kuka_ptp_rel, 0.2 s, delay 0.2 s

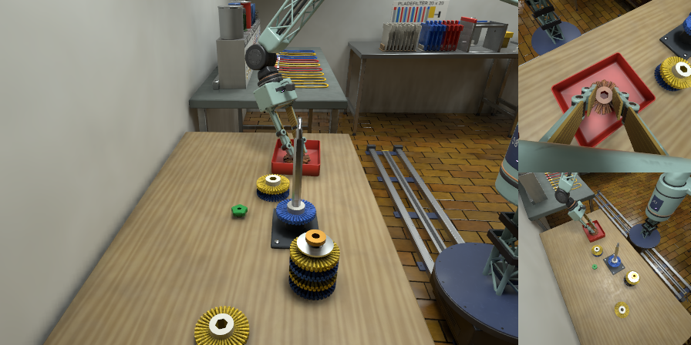R joints 13 66 75 18 68 -159, 823 -84 48, -37 38 -85, 71 71 0, 40. Torso joints 157. Camera 876 1003 561, 6 -87 -49, -100 -6 -2

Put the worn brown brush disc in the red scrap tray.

GRIP(61.6)
